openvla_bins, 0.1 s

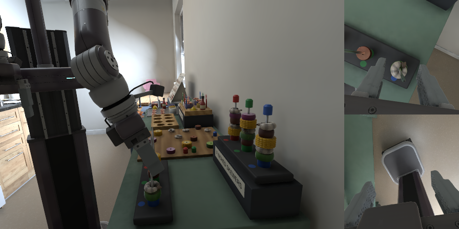R -420 0 463, 4 97 23, -94 12 -32, 94. L -44 104 410, 42 84 34, 34 20 -92, 52. Base. Camera 317, -4 -97 -23

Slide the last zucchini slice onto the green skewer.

128 128 128 128 128 128 255 137 113 131 128 128 128 140 128 128 128
